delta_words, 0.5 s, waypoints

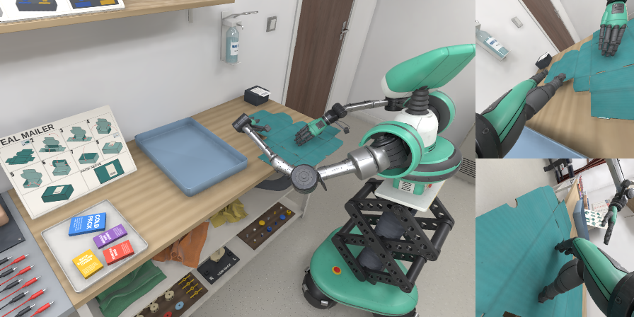R 402 847 1294, -39 86 34, -70 -4 -72, 96, tips 15 -12 123, 21 103 125, 4 106 126, -13 107 122, -28 104 102. L 97 757 1153, 6 97 25, -22 25 -94, 49, tips 70 -87 87, 34 -145 95, 5 -157 98, -23 -145 97, -49 -122 85. Base. Camera 1643, 3 61 79, 100 -5 0

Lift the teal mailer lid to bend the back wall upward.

R right 13 up 2 near 4 tipright 2 close 7t508506502i504488503m500499500 L left 31 down 63 away 32 tipnear 5 cw 2 tipleft 1 close 1t500500500i500499499m500500500r500497496l499498497 B500500500
